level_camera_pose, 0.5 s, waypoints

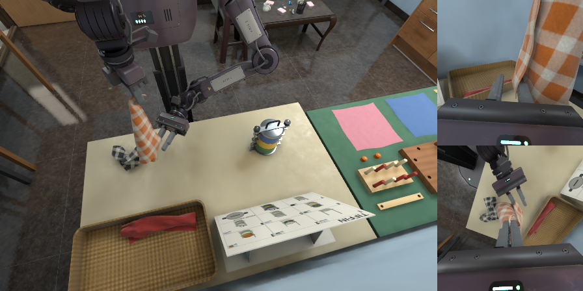R -220 427 405, 0 100 0, 70 0 -72, 3. L -200 626 367, -38 9 -92, -92 0 38, 24. Base. Camera 844, 1 86 51, 100 -1 0
R445607351500600500570500428003 L450657342462509408408500538024 B500500500

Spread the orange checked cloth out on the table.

R445607351500600500570500428000 L450657342462509408408500538000
